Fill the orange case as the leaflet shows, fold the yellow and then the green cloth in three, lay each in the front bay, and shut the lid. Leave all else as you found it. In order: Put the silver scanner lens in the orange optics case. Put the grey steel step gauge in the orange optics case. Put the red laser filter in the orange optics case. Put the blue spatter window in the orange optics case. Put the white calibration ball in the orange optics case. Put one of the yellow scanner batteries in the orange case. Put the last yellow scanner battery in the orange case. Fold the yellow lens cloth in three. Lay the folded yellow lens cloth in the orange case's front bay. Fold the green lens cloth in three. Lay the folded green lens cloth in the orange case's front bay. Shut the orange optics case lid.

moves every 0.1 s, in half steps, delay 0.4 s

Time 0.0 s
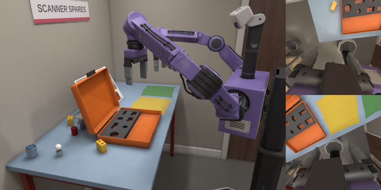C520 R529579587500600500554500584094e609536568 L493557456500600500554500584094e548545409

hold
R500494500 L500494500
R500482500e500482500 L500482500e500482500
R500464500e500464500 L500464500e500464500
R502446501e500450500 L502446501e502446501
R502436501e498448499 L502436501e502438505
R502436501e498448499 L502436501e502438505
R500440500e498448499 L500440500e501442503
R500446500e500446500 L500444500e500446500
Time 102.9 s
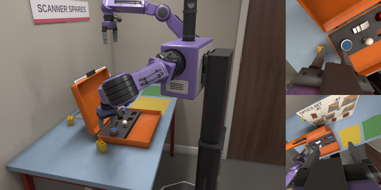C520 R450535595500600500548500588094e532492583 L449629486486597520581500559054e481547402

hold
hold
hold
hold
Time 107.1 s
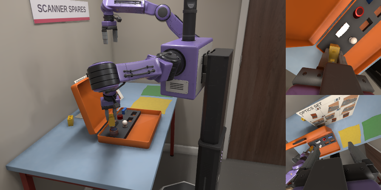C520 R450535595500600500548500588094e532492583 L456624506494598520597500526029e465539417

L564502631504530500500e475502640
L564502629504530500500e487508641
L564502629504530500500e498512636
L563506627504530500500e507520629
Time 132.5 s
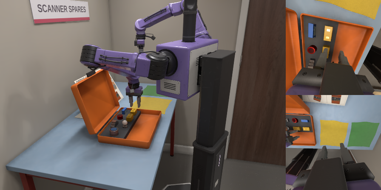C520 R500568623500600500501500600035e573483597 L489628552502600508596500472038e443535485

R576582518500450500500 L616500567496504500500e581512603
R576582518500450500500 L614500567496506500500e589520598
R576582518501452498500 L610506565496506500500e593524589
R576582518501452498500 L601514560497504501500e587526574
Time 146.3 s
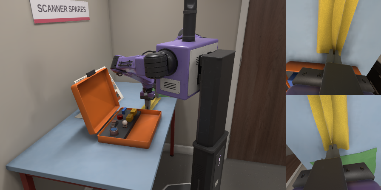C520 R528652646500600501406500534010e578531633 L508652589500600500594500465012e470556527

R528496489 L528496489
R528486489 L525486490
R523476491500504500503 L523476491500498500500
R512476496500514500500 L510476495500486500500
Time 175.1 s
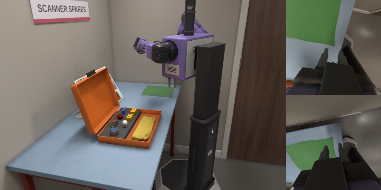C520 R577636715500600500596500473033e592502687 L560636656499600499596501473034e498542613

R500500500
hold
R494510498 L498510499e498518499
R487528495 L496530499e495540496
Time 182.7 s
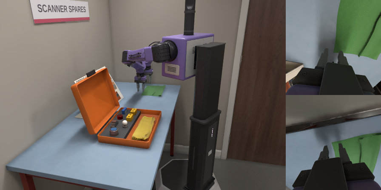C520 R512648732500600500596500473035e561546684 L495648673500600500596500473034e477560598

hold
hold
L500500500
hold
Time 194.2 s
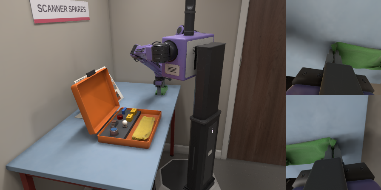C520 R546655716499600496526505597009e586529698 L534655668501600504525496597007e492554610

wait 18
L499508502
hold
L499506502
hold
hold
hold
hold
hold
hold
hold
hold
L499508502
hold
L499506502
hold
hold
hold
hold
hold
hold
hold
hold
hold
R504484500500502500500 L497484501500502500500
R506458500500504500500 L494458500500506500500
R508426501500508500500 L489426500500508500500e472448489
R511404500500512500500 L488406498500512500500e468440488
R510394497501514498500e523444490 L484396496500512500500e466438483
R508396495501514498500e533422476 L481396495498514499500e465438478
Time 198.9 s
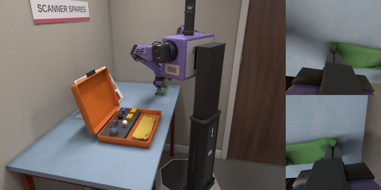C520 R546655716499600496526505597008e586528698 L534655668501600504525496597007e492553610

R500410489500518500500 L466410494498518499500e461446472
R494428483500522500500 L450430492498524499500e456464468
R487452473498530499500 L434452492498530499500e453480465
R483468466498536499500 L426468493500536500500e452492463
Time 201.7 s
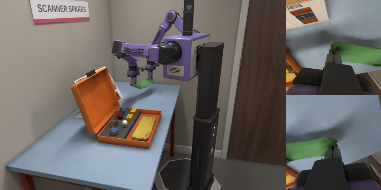C520 R515626688497600497563504578007e560500678 L482626647502600504563496577006e467540569

B488500545
R497498497 B485499553
B484499560
B482499565
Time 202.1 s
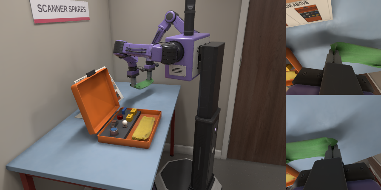C520 R513626685497600496560505580007e558500676 L481626643502600503560496580006e469540563

L501500498 B480499570
B479499575
B479498579
B478498581
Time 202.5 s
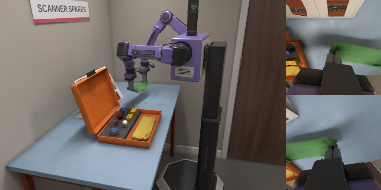C520 R502626669498600496547504588007e548500668 L477626623502600504547496588006e477540543

B477498581
R500500500 L502498501500498500500 B477498580
L502498501 B478498580
B479498577
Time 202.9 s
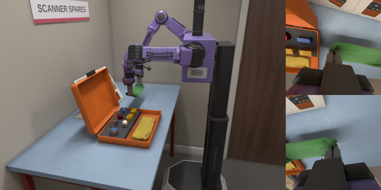C520 R491626645499600496526504597007e536500654 L477626594501600504526496596006e495540517

R500500500 B480498573
B481498568
B483499563
B484499556
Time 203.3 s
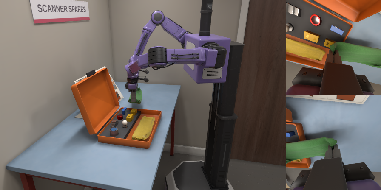C520 R485626617500600496502504600007e527500636 L485626564500600504501496600006e521540493

B486499549
R501500503 L499500502 B489499541
B491499532
R499500504 L497500501500502500490 B494499524
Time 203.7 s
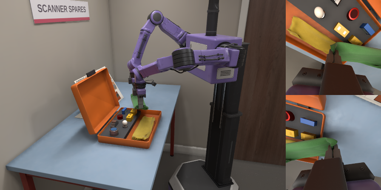C520 R486626592501600496481504598007e523500620 L496626540499600504480496598006e547540478

L499500502 B496499514
R499500504 L499500504
hold
hold
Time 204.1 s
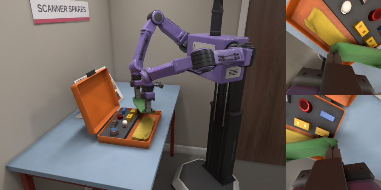C520 R490626577501600496468504595007e522500609 L506626527498600504468496595006e564540472

hold
R500500500
hold
hold
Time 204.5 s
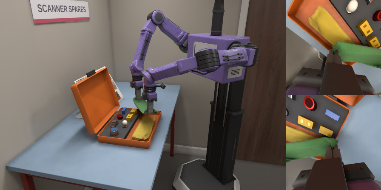C520 R491626575501600496466504594007e522500608 L508626525498600504466496594005e568540471

hold
hold
hold
R510498485500512500500 L489498479500512500500
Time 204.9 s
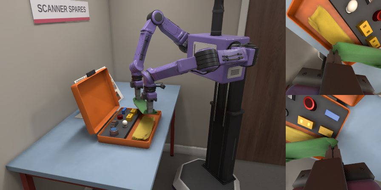C520 R491626575501600496466504594007e522500608 L508626525498600504466496594005e568540471

R520498471500524500500 L477498459500524500500
R529498458500536500500 L466498442500534500500
R534498451500540500500 L462498436500540500500
R535496447500542500500 L460498436500542500500e504522489
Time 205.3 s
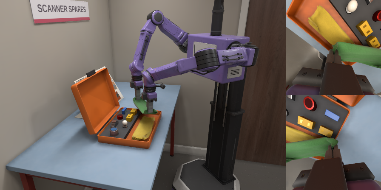C520 R490626575501600496466504594007e522500608 L508626525498600504467496594005e568540471

R534496444500542500500 L460498438500542500500e505528493
R535498443500542500500 L458498441499542502500
R535500443500542500500 L459500444499542502500
R537506443500542500500 L459504450499542502500
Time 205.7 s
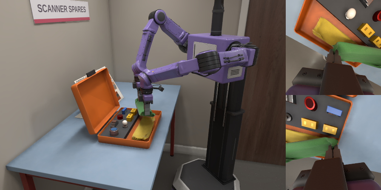C520 R495626568500600496485504599007e525499601 L503626516499600504485496599005e569542470

R535512447500540500500 L462514460498540499500
R525532456500530500500 L470534465498530499500
R515554465500518500500 L481554471497520501500
R507574477 L490574481499510502500e495548518
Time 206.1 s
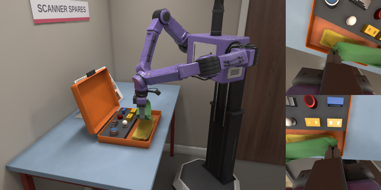C520 R500625560499600496506504600007e531498592 L497625508500600505506495600005e569546469

R502584488 L495584490e497554520
R501582496 L498580495
R501572503 L499572497
R502560505 L499560497
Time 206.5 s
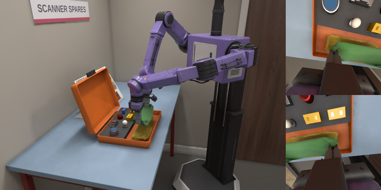C520 R505631552498600496525504597007e534501583 L492631501501600504525496597005e567551473

R502550505 L501550498
R501534503 L501534498
hold
hold
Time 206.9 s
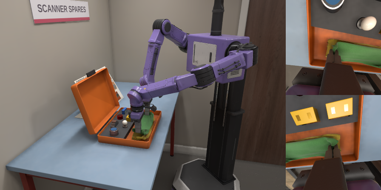C520 R505644551499600496525504597007e530511578 L491644500501600504526496597005e567559476

hold
hold
R503500508500502500505 L498500493500500500510
R503500514500502500517 L495500485500500500519
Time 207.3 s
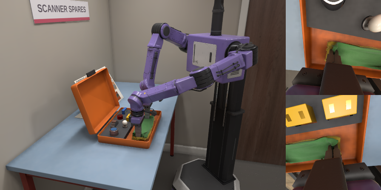C520 R505650551499600496525504597007e528517576 L491650500501600504526496597005e566562479

R506500519 L494500481
R506500524 L493500478
R507498526 L494498476
R507492526 L493492474
R508476524 L494476476
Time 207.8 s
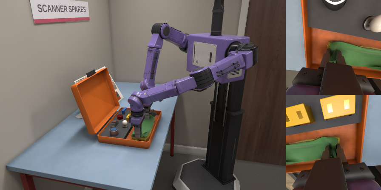C520 R506650552498600496526504597024e528517576 L491650499501600504526496597024e566563479

R506458519 L494458481
R504438512 L496436488e504470474
R502422507500498500500 L499422491500502500508e508462467
R495404502500496500500 L504406478e512454457
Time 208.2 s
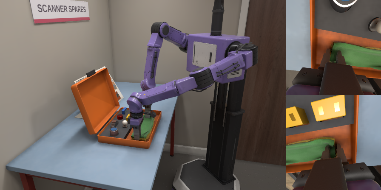C520 R506650556498600496526504596024e527515578 L490650495501600504526496597024e566563479

R484392503500492500508 L510404457500500500519e522448448
R465394502501480503500 L519426422e529460440
R447404504502466507515 L524458391501500498518e539476442
R434414505503458510500 L530486370501500498500e540494445
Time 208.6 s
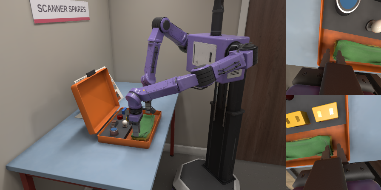C520 R507641558498600496526505597024e530507581 L489641492500600504526496597031e567558475

R423418505504454512521 L531498362501500498517e540502451
R421420506504452512500 L532502360e538506457
R420422508504452512507 L532502365500498500509e536506462
R421422506502452511500 L527500384e525506473
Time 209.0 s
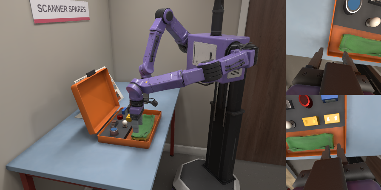C520 R503624559497600495516505599024e534496589 L492628482500600504526496597068e572551466

R421424504502452511506 L521500410
R420426502502452511500 L512500445
R421428500502452511500
R417430494498452510500
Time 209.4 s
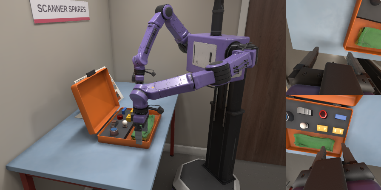C520 R492612559492600495493504600052e535491597 L496628462501600505526495596094e578552459

R414428491496452511500
R411430486494452511500
R411432481494452511500 L500500500
R412434479494452511500e456540537
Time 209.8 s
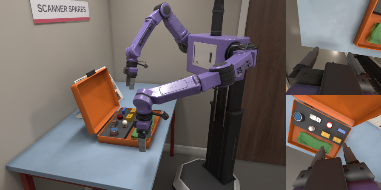C520 R477598559487599493462501593058e533490606 L500628448500600505525495597094e580552456

R412436479494452511500
R415438483496454516500
R418442484500458522500
R421444483503458525500
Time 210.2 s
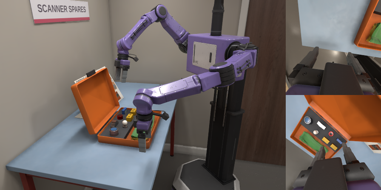C520 R463587557484598486438501579058e527493613 L500628448500600504525496597094e580552456

R424444482505460527500
R422444481506458528500
R423446484505460527500
R428452486505464526500
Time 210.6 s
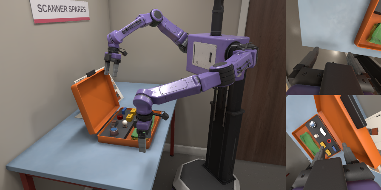C520 R449577554481596480420497559058e521499616 L500628448500600504525496597094e580552456

R440458488504468523500
R460470491
R481484495501488509500
hold
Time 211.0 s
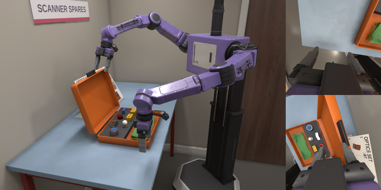C520 R438569551473594477410484541058e518504613 L500628448500600504525496597094e580552456

R498498499
hold
hold
R496514499
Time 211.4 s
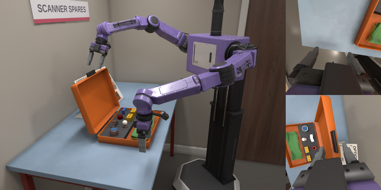C520 R428562549467591474407473525058e516508610 L500628448500600504525496597094e580552456

R493530497
R489544494
R486548492
R485544490
R486538491499500502494
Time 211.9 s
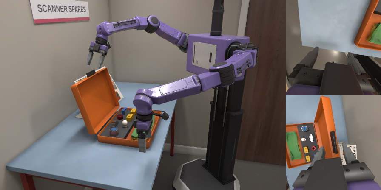C520 R428562549466590474407473525058e516509610 L500628448500600504525496597094e580552456

R492524493
R500512496499500502493
R510502495
R522498493500500500492
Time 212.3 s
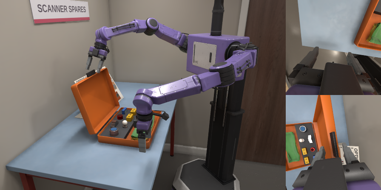C520 R426570547467591474407473525058e514513608 L500628448500600504525496597094e580552456

R536492490
R548488486500500500497
R562486483501500503500
R572486480501500503496
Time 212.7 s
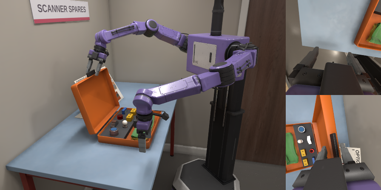C520 R425573546466590474407472525045e513514608 L500628448500600504525496597094e580552456

R584486476501500503500
R594488473501500503496e544438513
R601492470503500503500
R606496470502500505497
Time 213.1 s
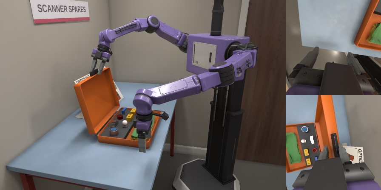C520 R431571545466590473407472525035e516507610 L500628448501600504525496597094e580552456

R603502471502500505500
R598508473502500507500
R590512476503500508500
R583516478505500510505
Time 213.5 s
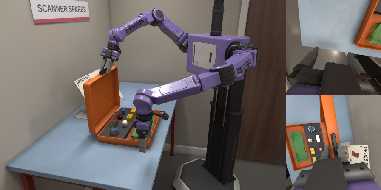C520 R444569541463589474408469525027e524497612 L500628448501600504525496597094e580552456

R576520480506500517500
R574522479507498522511
R572526480507500526500
R568528483507500526500e606486412
